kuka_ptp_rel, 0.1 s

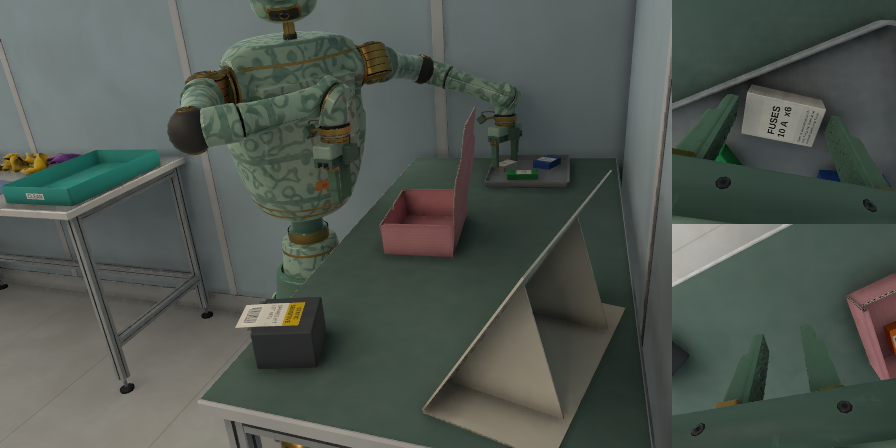R joints 92 31 -85 111 125 -116 93, 423 -102 191, 0 -1 -100, -44 90 -1, 30. L joints 118 122 -127 91 104 -85 3, 168 659 30, 0 -1 -100, -6 100 -1, 78. Torso joints 343. Base. Camera 1440 -661 595, -82 43 -38, 50 86 -12

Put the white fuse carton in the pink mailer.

L: PTP_REL {A1 0.00, A2 0.08, A3 -0.15, A4 -0.14, A5 -0.09, A6 0.24, A7 -0.27}
